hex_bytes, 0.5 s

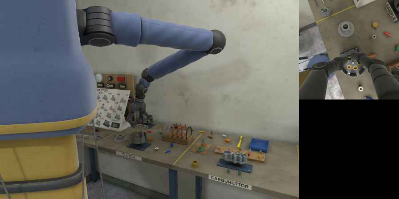R -120 480 1372, -23 95 22, 84 7 54, 60, tips 0 -14 176, 15 11 178, -15 126 155. Base. Camera 632, -1 22 97, 100 4 0

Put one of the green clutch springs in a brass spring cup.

78684480C800800800B3D800800800800800800800800800800800800
